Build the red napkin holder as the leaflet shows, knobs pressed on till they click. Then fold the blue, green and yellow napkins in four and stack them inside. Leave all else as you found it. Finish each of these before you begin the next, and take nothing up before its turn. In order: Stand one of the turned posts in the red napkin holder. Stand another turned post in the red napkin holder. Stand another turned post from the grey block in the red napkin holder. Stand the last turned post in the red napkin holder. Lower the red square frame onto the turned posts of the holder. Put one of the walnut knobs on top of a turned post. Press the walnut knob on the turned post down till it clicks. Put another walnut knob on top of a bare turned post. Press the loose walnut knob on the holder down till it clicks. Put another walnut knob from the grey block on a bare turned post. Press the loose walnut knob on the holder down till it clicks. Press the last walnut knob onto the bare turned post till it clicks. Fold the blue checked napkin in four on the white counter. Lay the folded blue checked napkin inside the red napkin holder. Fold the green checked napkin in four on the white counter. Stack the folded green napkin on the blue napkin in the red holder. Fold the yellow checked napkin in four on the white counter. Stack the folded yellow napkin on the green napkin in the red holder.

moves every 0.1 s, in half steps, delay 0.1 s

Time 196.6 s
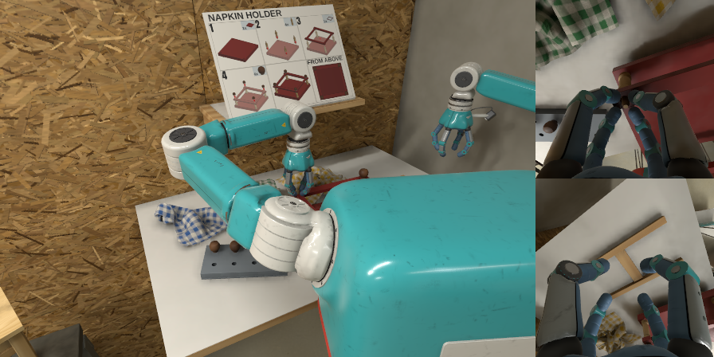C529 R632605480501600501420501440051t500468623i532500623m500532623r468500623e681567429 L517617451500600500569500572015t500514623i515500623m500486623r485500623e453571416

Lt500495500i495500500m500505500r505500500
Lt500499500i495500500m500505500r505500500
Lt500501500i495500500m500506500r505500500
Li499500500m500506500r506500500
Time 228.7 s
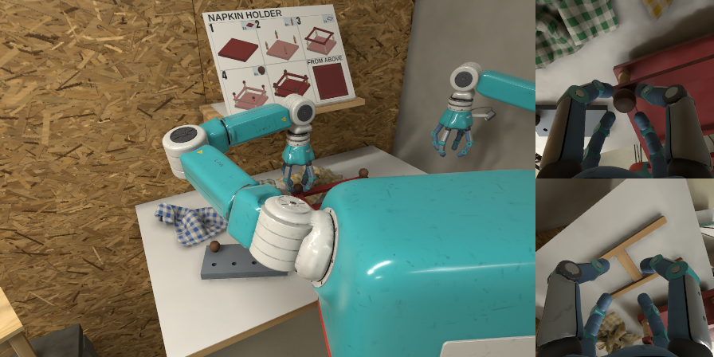C529 R632605480501600501420501440051t500468623i532500623m500532623r468500623e681567428 L517614452500600500569500572038t500526623i526500623m500475624r474500623e454571417

L500508497
hold
hold
hold
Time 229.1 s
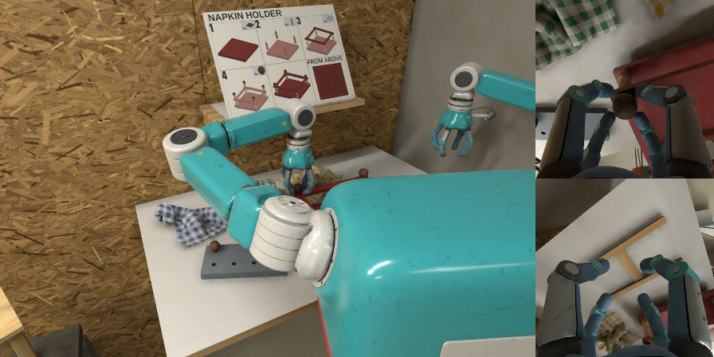C529 R632605480501600501420501440051t500468623i532500623m500532623r468500623e681567428 L517616452500600500569500572038t500526623i526500623m500475624r474500623e454572417

Lt500494500i495500500m500506500r505500500
hold
Li495500500m500506500
Lt500494500i495500500m500506500r505500500
Li495500500r505500500
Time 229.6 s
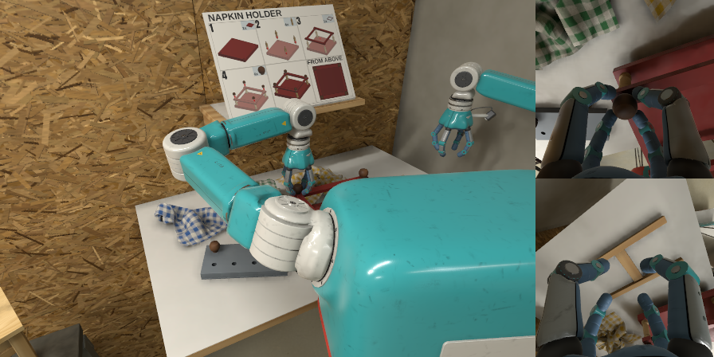C529 R632605480501600501420501440051t500468623i532500623m500532623r468500623e681567428 L517616452500600500569500572027t500520623i521500623m500480624r479500623e454572417

Lt500499500i499500500m500502499r501500500
Lt500492496i488500495m500513494r511500495
Lt500484491i478500487m500524486r521500488
Lt500482489i475500485m500526484r524500485
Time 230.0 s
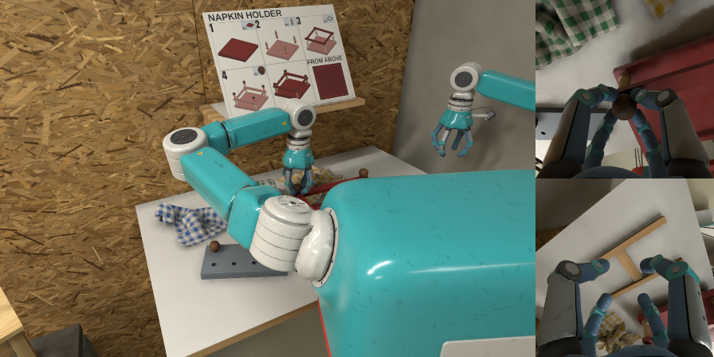C529 R632605480501600501420501440051t500468623i532500623m500532623r468500623e681567428 L517616452500600500569500572022t500518623i518500623m500482623r482500623e454572417

Lt500482489i475500484m500526483r524500485
Lt500481488i474500483m500528481r525500484
Lt500482489i475500484m500527482r524500485
Lt500484491i478500487m500524485r521500488
Li477500486m500525484r522500487
Lt500483490
L500494500
hold
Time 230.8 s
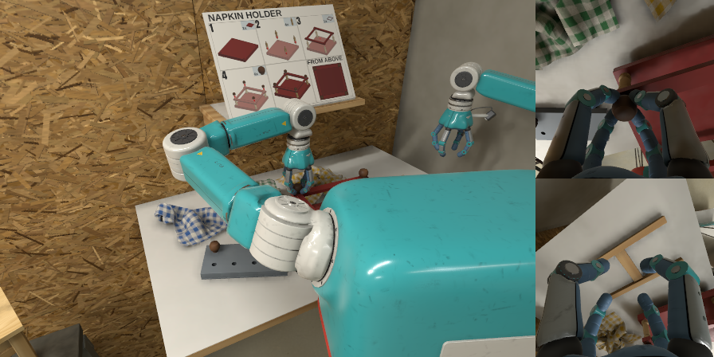C529 R632605480501600501420501440051t500468623i532500623m500532623r468500623e681567429 L517616452500600500569500572019t500516622i517500622m500484622r484500622e454572417

L500494497
hold
hold
hold
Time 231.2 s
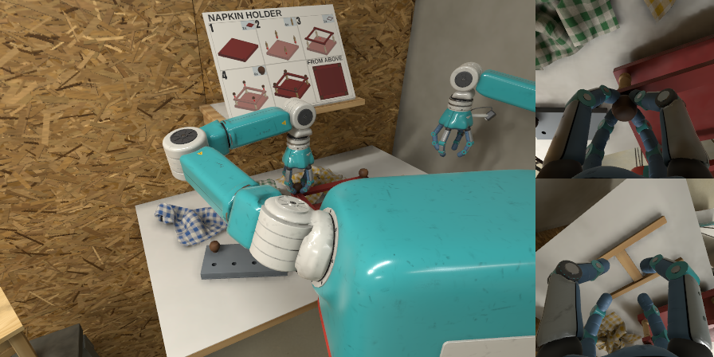C529 R632605480501600501420501440051t500468623i532500623m500532623r468500623e681567429 L517616452500600500569500572019t500516622i517500622m500484623r484500622e454572417

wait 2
L500500497
L501504499
L501508499
L500510497
L500512497t500482489i475500484m500527482r524500485
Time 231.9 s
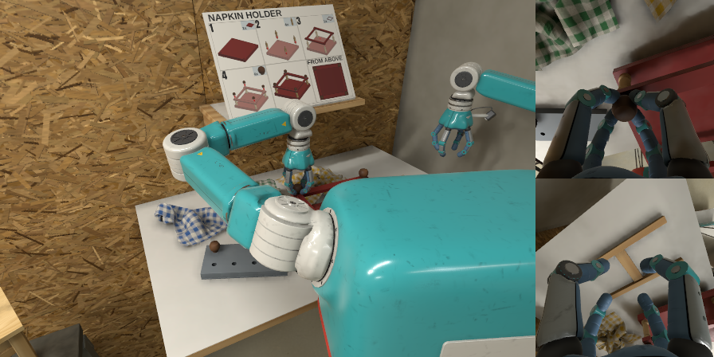C529 R632605480501600501420501440051t500468623i532500623m500532623r468500623e681567428 L517617452500600500569500572019t500516622i517500622m500484622r484500621e454573417

L499512499t500479487i472500481m500530479r527500482
Lt500476484i468500477m500534475r531500478
Lt500474482i466500473m500536471r533500474
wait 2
Lt500474482i465500473m500537470r533500474
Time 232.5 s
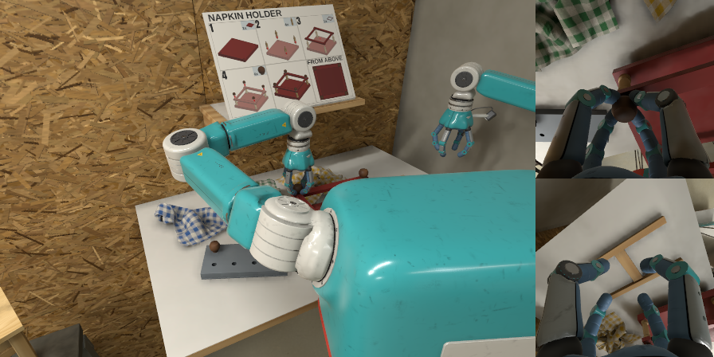C529 R632605479501600501420501439051t500468623i532500623m500532623r468500623e681567429 L517617452500600501569500572018t500516622i516500621m500484622r485500621e454573417

Lt500473481i465500472m500537469r534500473
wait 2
L500506497
L500504497
L499500499
L499498499
hold
L500498497
Lt500478485i470500479m500532476r528500480
Lt500481488i474501483m500529481r525501485
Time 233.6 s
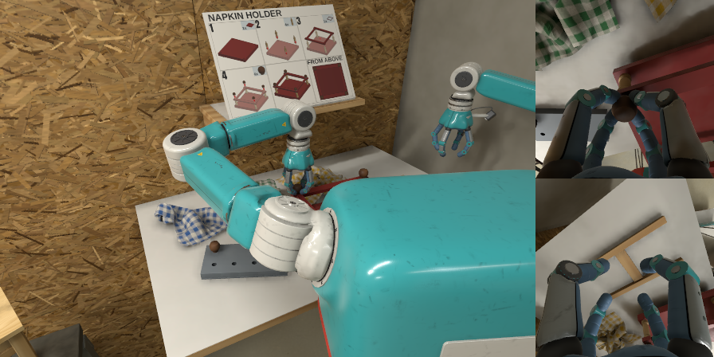C529 R632605480501600501420501440051t500468623i532500623m500532623r468500623e681567428 L517617452500600500569500572018t500516622i516500621m500484622r484500621e454573417

hold
Lt500480488i473501483m500529480r526501484
Lt500489495i485500493m500516492r514500493
Lt500499500i499500500m500501500r501500500
Lt500501500i501500500m500499500r499500500
Lt500503500i502500500m500498500r498500500
Lt500503499i503500499m500497499r497500499
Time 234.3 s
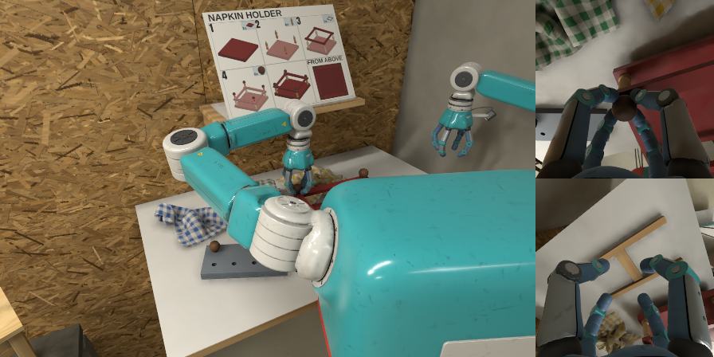C529 R632605480501600501420501440051t500468623i532500623m500532623r468500623e681567428 L517617452500600500569500572023t500518623i519500622m500482623r482500622e454572417

Lt500508500i508500500m500491500r492500500
Lt500509500i510500500m500490500r490500500
Lt500507501i508500501r492500501
hold
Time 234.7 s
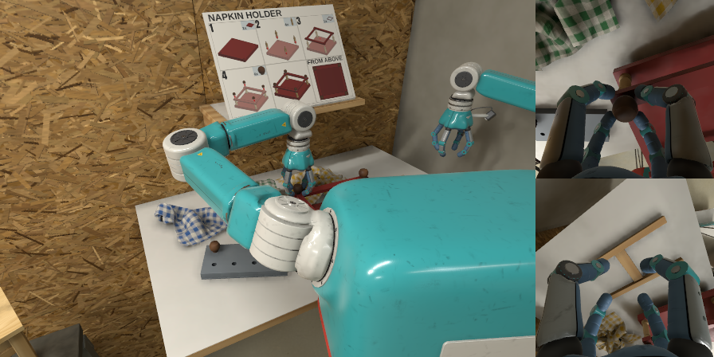C529 R632605480501600501420501440051t500468623i532500623m500532623r468500623e681567428 L516617452500600500569500572038t500526622i526500622m500475623r475500622e454573417

Lr498500501
Lt500501500
hold
Lr499500500
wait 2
L500492497
L500484497
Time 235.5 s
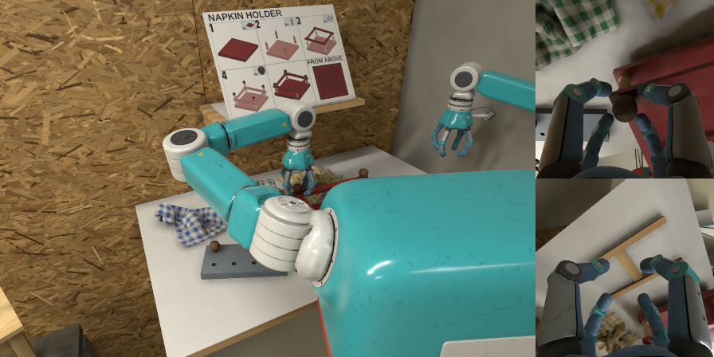C529 R632605480501600501420501440051t500468623i532500623m500532623r468500623e681567428 L517617452500600500569500572043t500529623i528500623m500472623r471500623e454572417

L499472499
L494464497
L480464492
L466466487
